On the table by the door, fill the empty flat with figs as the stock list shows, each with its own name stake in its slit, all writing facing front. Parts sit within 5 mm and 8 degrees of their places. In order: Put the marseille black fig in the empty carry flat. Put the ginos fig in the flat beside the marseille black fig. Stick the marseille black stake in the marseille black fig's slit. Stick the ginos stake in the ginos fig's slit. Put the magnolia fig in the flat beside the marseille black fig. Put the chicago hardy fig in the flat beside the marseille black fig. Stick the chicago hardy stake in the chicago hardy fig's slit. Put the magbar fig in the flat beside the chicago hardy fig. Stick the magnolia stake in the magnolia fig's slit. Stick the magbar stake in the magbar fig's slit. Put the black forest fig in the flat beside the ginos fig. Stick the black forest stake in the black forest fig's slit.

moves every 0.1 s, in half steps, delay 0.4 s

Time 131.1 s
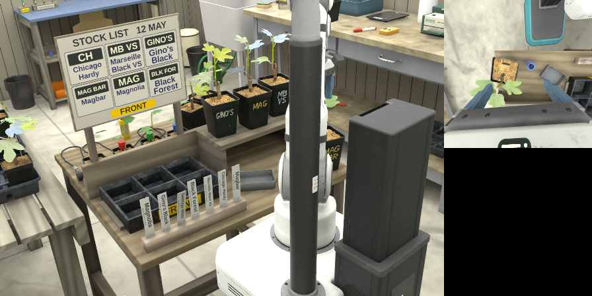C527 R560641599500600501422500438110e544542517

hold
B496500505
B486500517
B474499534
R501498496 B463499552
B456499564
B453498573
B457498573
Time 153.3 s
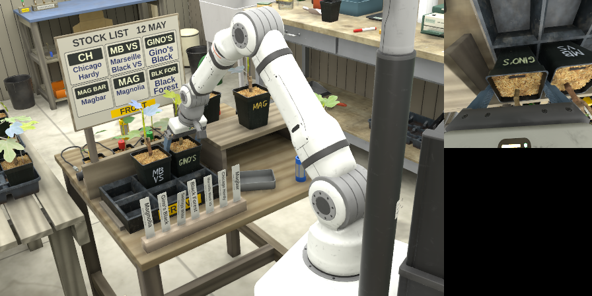C527 R455673603471589536417495445104e515564523

R506490494
R509476489
R516456478499494498500
R519444469499488496500
R522442457500476492500
R520448450498466488500
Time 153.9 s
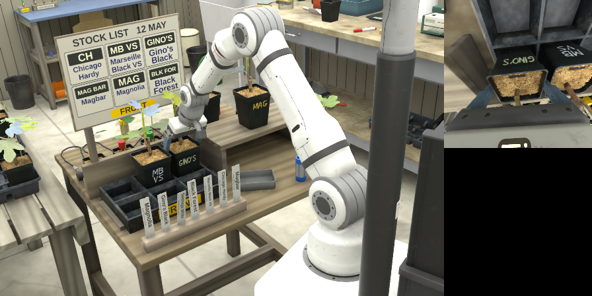C527 R455673602471589536417495445103e516564523

R517458448498462488500
R516464451498462488460
R517468453500462485460
R515470455500462485460
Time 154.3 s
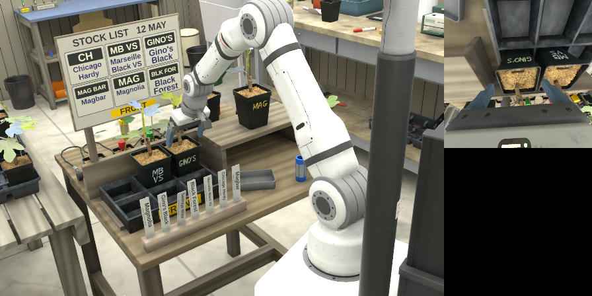C527 R459663597471590533421497438103e521557516

R515474455498462486500
R515476455498462488460
R515478455498460488460
R514478458498460488460
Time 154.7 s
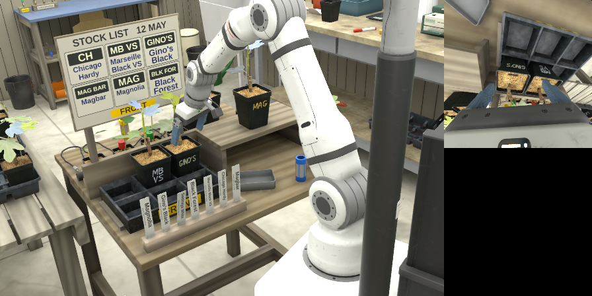C527 R462656587472593525440504420103e526552509

R514480458498462486460
R514482458500462485460
R515484455500462485500
R517484455498462486500
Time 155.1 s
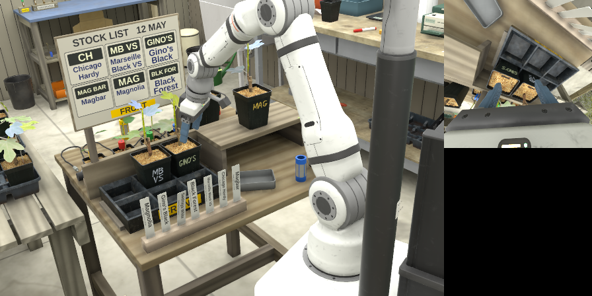C527 R465651578474595517465508407067e529548504

R517486453498462488500
R515488453498462488500
R516490451500462487500
R517492448500462485500
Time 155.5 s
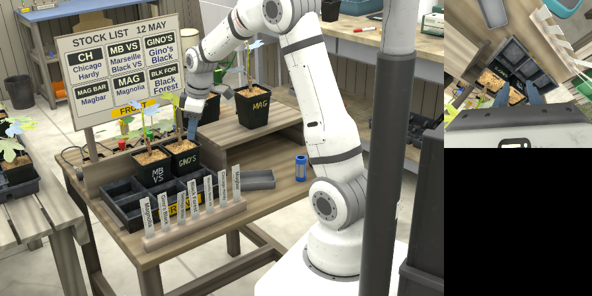C527 R468647569480597511492509401031e531546499

R520496443498462486500
R521500439498462486500
R522508436498462488500
R521520435498464488500
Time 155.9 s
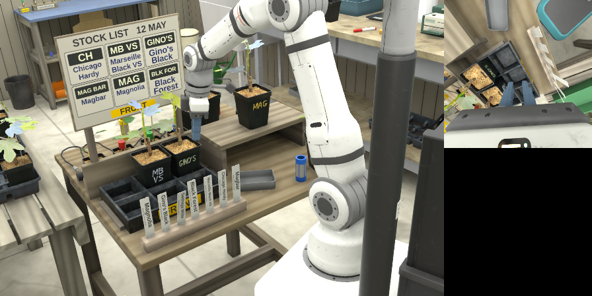C527 R472645560486599506519508402018e533544494

R521538439500476492500
R515552449501488496500
R509550468499496498500
R502536487
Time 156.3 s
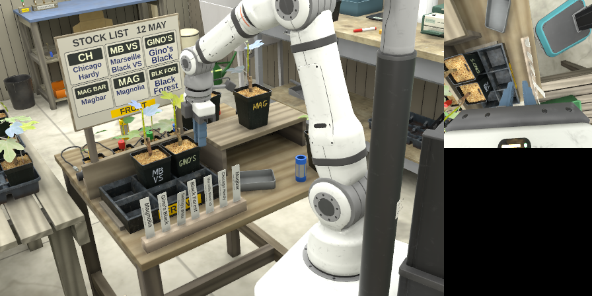C527 R476645548495600503545505411018e536542488

R500520500
hold
hold
hold
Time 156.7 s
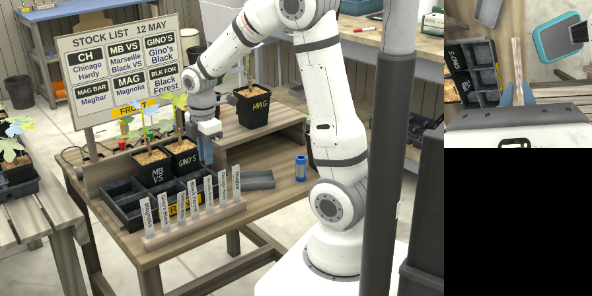C527 R479654538499600503555503417018e536542485

hold
hold
hold
R498500501
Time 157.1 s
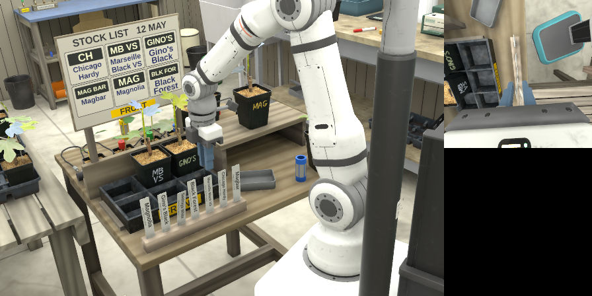C527 R479656538499600502555502417018e535542487

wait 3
R498512501
R498526501
R496544501
R496552501
R496548501
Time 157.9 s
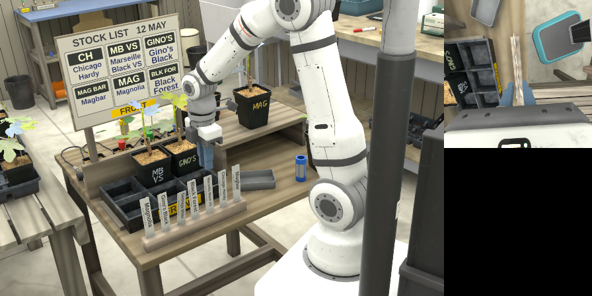C527 R479656538499600502555502417018e535542487

R499536503
R500518500
R502506499
hold
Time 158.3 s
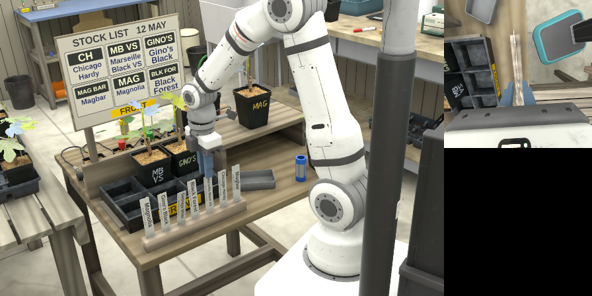C527 R478664538499600502555502417018e531544490

R500500500500500500482
hold
hold
hold
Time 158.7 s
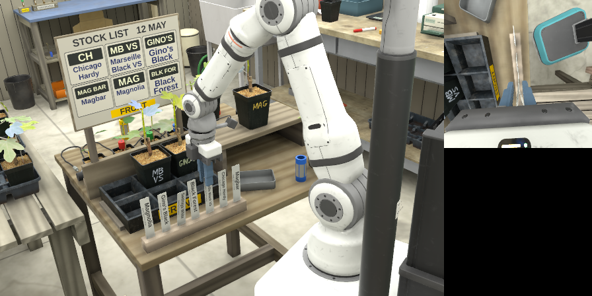C527 R478669538499600502555502417018e528545493

hold
hold
R500488500
R500472500
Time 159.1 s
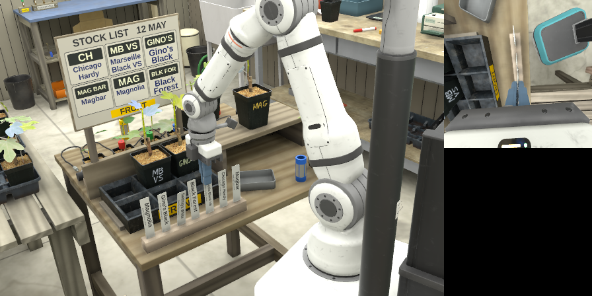C527 R478669538499600502555502417000e528545493

R501450502
R495432506
R483416518
R468410533
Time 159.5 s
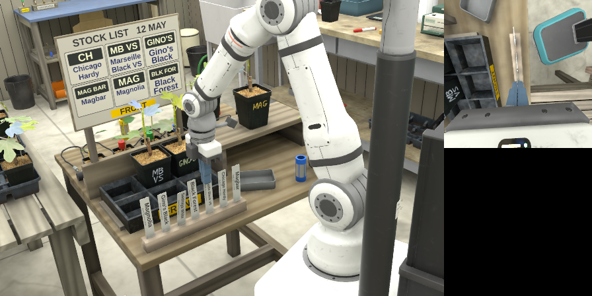C527 R478667538499600502555502417000e529545492

R456412547
R448416554
R441424560497500499500
R438430564
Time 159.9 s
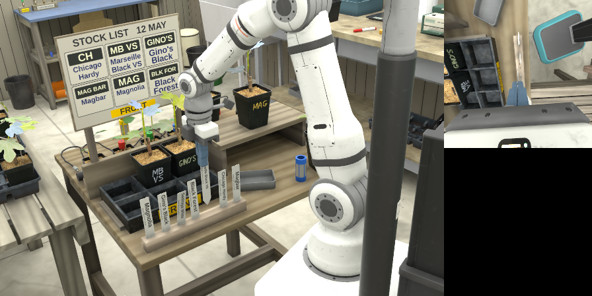C527 R476653540499600502555502417000e534543488

R436438569
R432446572
R427462575500500500500
R424478578497500499500
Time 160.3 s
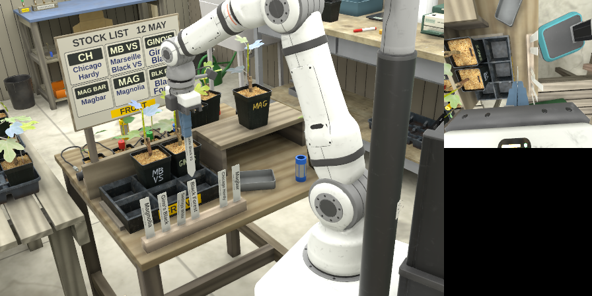C527 R465637551499600501555501417000e531544491

R424502578
R429522573
R443542558
R460552540
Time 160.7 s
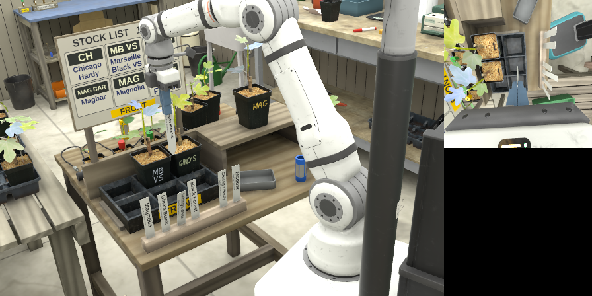C527 R451627565500600501555501417000e520551501

R481548519
R494534506
R500518500
hold
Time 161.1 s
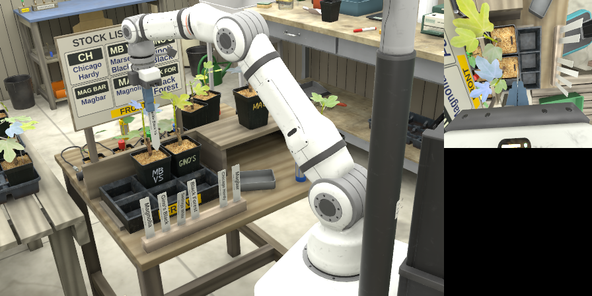C527 R438632579501600499555499417000e506564515

hold
hold
R499504498
R497510497
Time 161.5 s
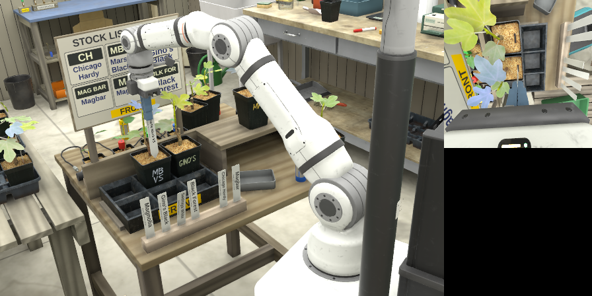C527 R436638580500600500555500417000e504568518

R497516497
R497518497
R499522498
R500524500
R500532500
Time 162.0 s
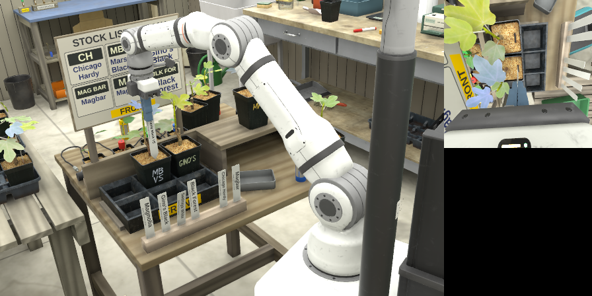C527 R436639580500600500555500417000e503568518

R498542501
R498548501
R500546500
R500540500
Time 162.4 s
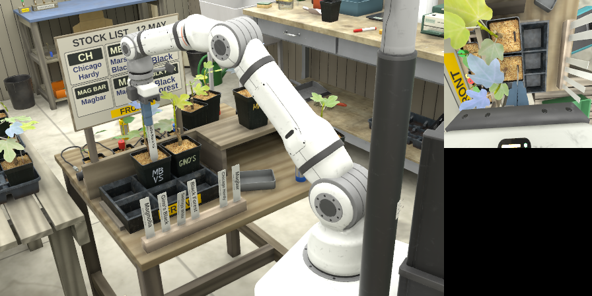C527 R436642580500600500555500417000e503568518

R501532502
R501524502
hold
R500512500
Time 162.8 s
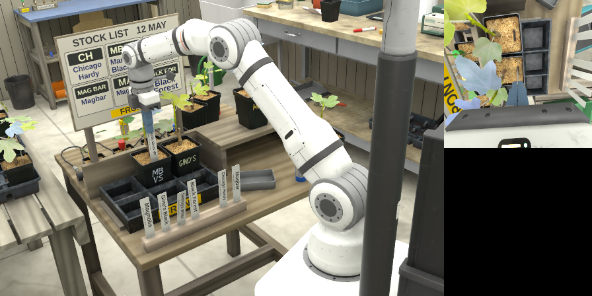C527 R436649580500600500555500417000e502569519

R500512500500500500500
hold
hold
R500506500
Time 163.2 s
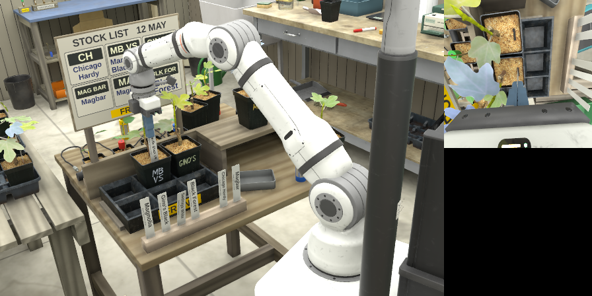C527 R436651580500600500555500417000e502570519

R500502500500500500514
hold
hold
hold
hold
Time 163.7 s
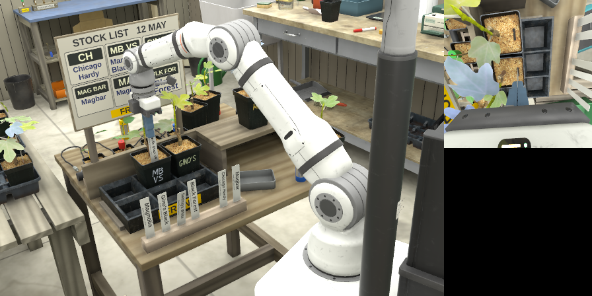C527 R436651580500600500555500417000e502570519

hold
hold
R500486500
R499470498
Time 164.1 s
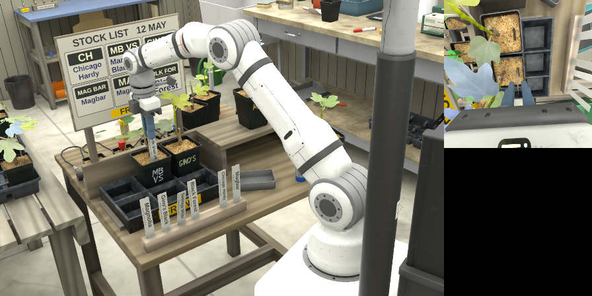C527 R436652580500600500555500417014e502570519

R503450491
R507438475
R512432446
R518438417
R522454397
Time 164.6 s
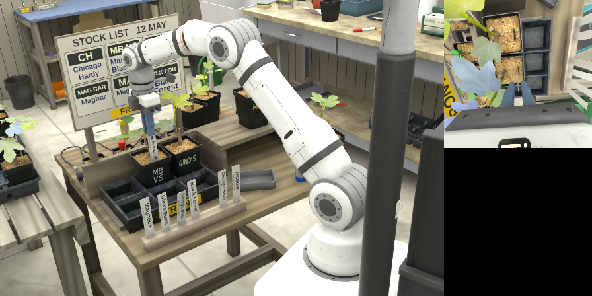C527 R436648579500600500555500417014e502569518

R525474387500500500504
R527494385
R526510383503500501500
R527522385
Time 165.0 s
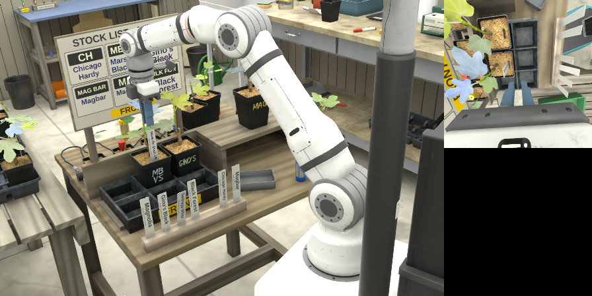C527 R438636567500600501555501417014e507561510

R525534387
R523548394
R521562405
R516570426
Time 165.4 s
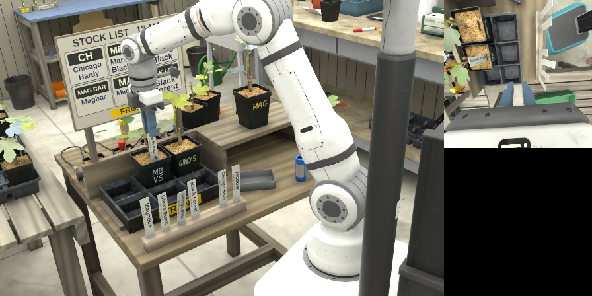C527 R444635544499600502555502417018e517550496

R510570451
R505558475
R501542491500500500500
R499520498
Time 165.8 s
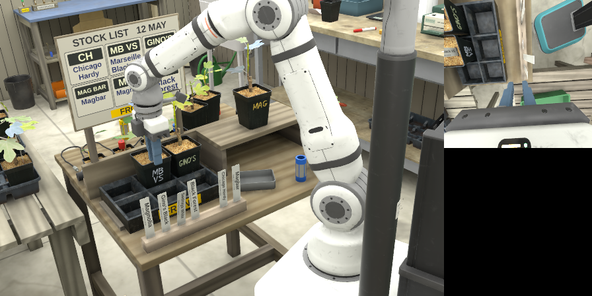C527 R449646524499600502555503417018e523545486

R500506500
hold
hold
R500512500
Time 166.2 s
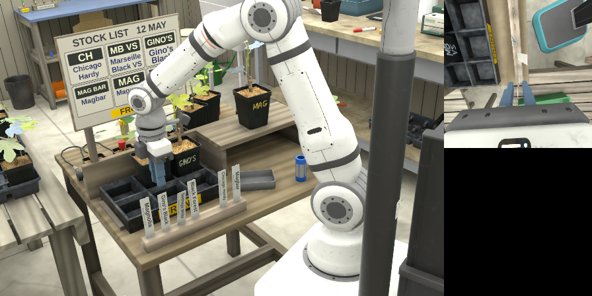C527 R449656519499600502555503417018e521546485

R501526497
R501546496
R499554498
R499550498
R500538500
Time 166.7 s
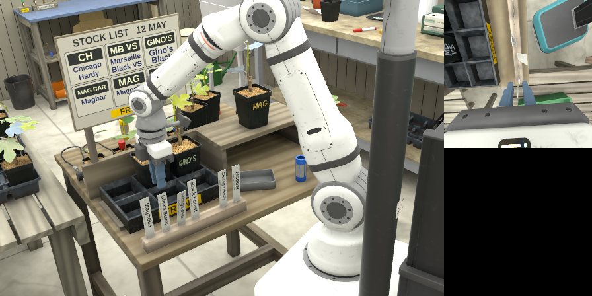C527 R449658519499600502555503417018e520546485

R500520500
hold
hold
R500498500500500500482
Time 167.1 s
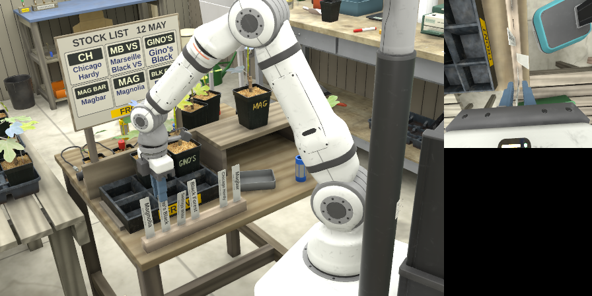C527 R449668518499600502555502417018e515549488

hold
hold
hold
hold
hold
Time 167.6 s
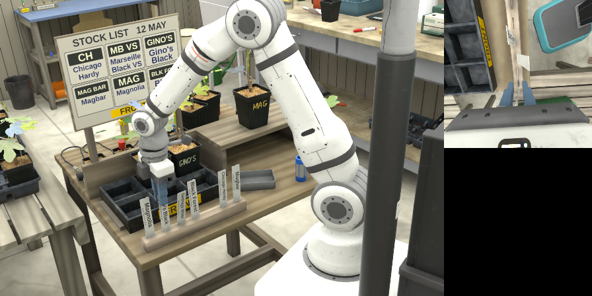C527 R449669519499600502555502417018e513550488

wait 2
R502488499
R502472499
R501448502
R499430509
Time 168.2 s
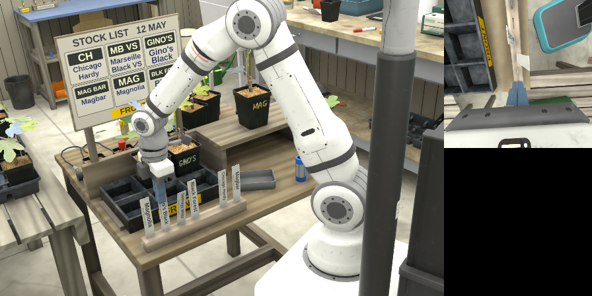C527 R449669519499600502555502417000e513550488

R494416529
R490414549
R487418573
R490428589
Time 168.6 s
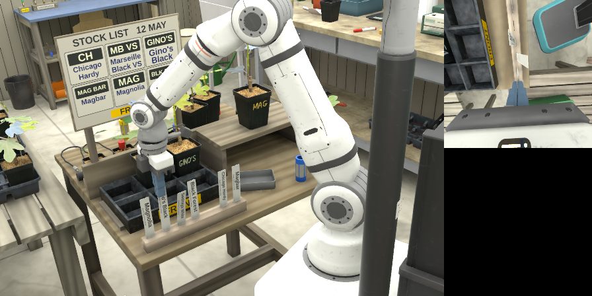C527 R449662519499600502555502417000e516548487

R498436599497500499500
R507444603
R516450604
R522454604
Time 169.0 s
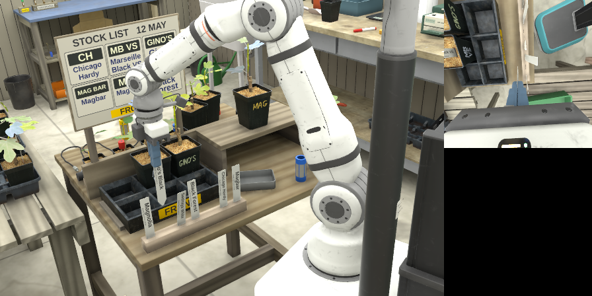C527 R447646530499600502555502417000e521546487

R523460606500500500500
R524466610
R525474612499500498500
R525480612
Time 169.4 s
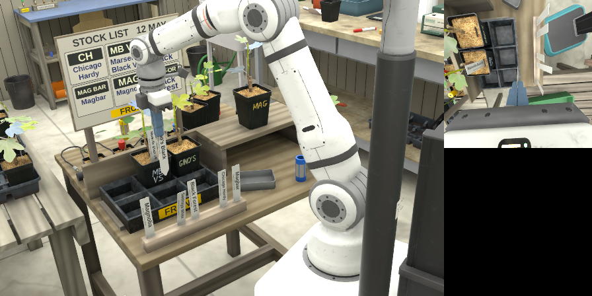C527 R449634550499600501555501417000e520549495

R525498612
R523516606
R519538586500500500500
R512550563
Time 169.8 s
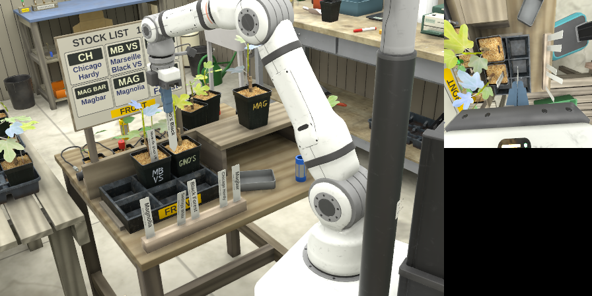C527 R454628572500600500555500417000e518553506

R506548534
R502534514
R500516500
R499506498
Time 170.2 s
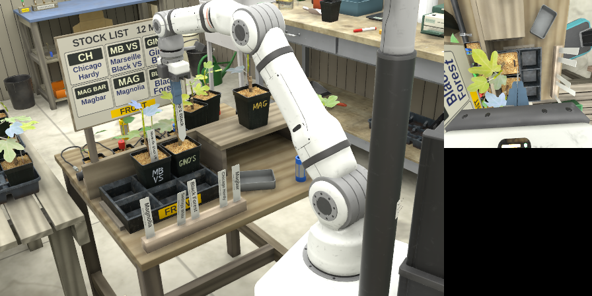C527 R458632592500600499555499417000e515561519

hold
hold
hold
R500504500500498500500
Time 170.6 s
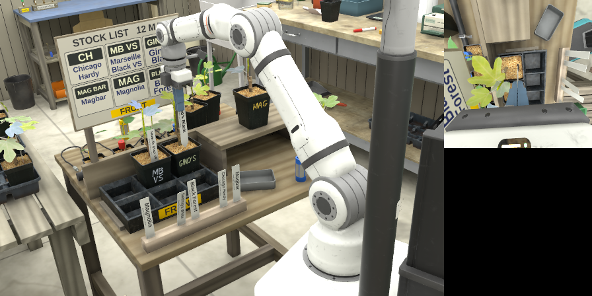C527 R458638595500600500555500417000e514565523

R502510499500496500500
R502516499500496500500
R502518499500496500500
R500520500
R500524500
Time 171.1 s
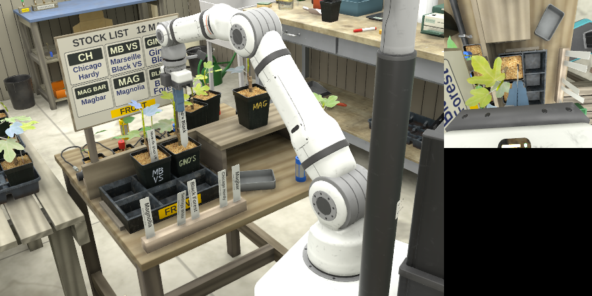C527 R458639595500600500556500417000e514565523

R500532500
R500542500
R500546500
R500542500
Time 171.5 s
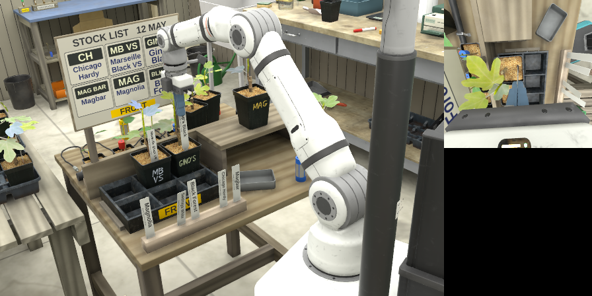C527 R458642595500600500558500419000e514565523

R500538500
R500532500
hold
R500512500
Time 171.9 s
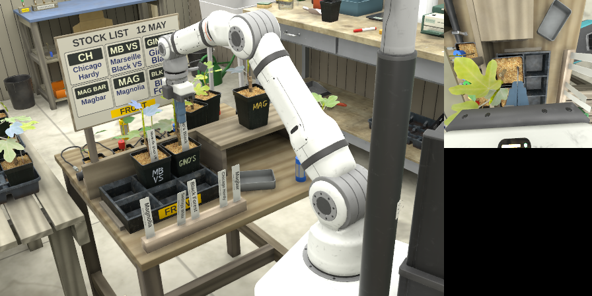C527 R458649595500600500558500419000e513566524

hold
hold
R500506500
R500502500500500500514
hold
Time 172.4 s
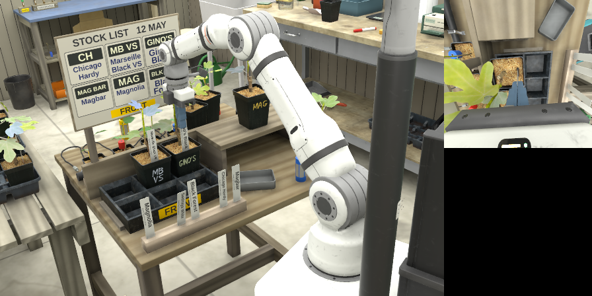C527 R458652595500600500558500419000e513567525

hold
hold
R500498500
hold
hold
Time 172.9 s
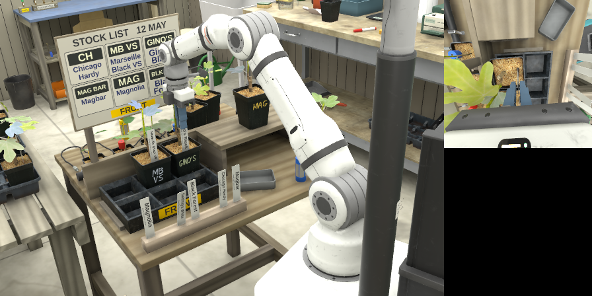C527 R458652595500600500558500419012e513567525

hold
R500488500
R503474501
R507452502501504502500
R516438505501510504500
R530434509502522506500
R544440513500530508540
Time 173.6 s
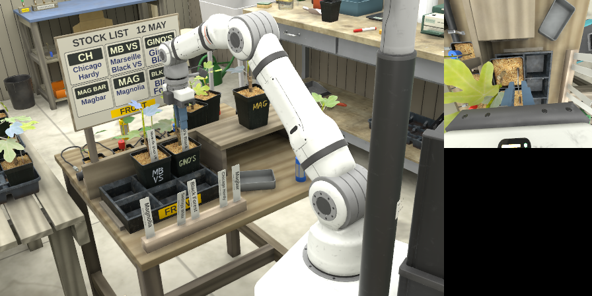C527 R458652595500600500558500419014e513567524

R547450517502536512540
R547458517502538512540
R545464515502538512540
R543468516502538512540
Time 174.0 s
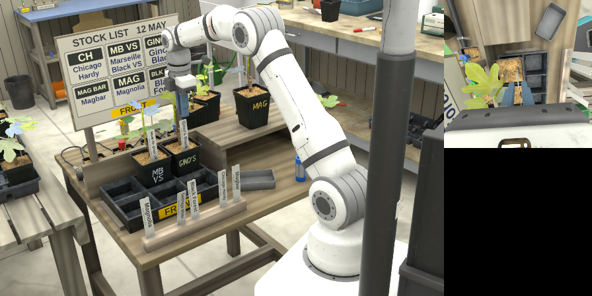C527 R461641596498600501552502415014e516563522

R540472515504536511540
R540474515504536511540
R541476516504538511540
R541478518502538512540
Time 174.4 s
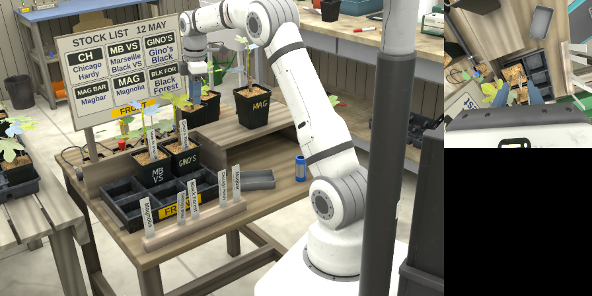C527 R470632599490599504528506404044e524558519

R541480518502538512500
R539482517502536512500
R541484518504536511500
R541486518504538511500
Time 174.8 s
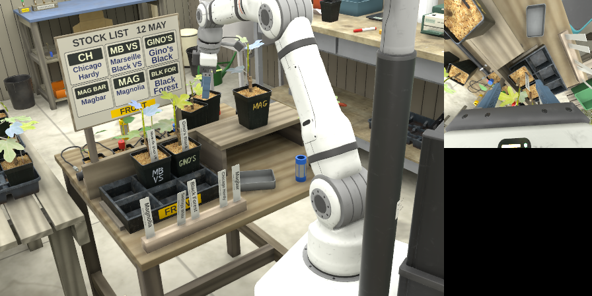C527 R479627603483598509502510400080e531554516

R542488520504538511500
R545490522502538512500
R545490524502536512500
R548490525504538511500
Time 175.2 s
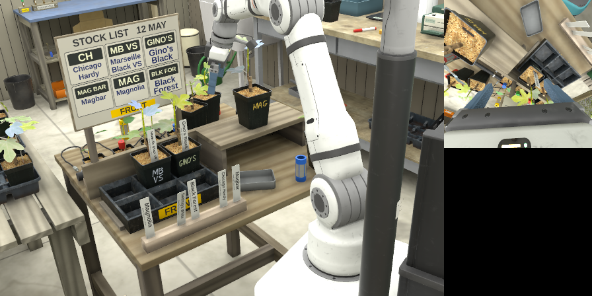C527 R487623606478596516475510404110e536551513

R548492525504538511500
R551494528502538512500
R552498532502536512500
R556504537503536510500
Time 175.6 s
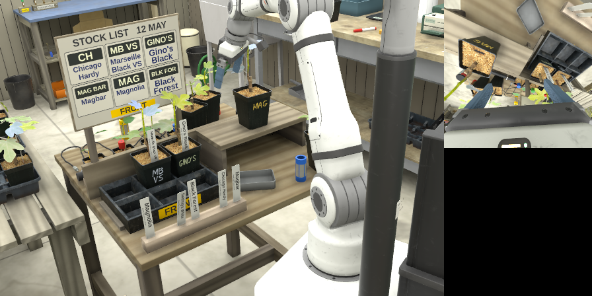C527 R496621611475594523450508414110e540549511

R558514545503536510500
R559528553503534510500
R547542555502522508500
R529550545
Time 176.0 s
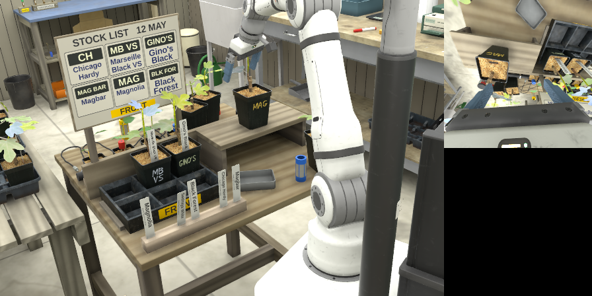C527 R506620616474591532429504430110e544548510

R510544531500502500500
R500532519
R496516508
hold
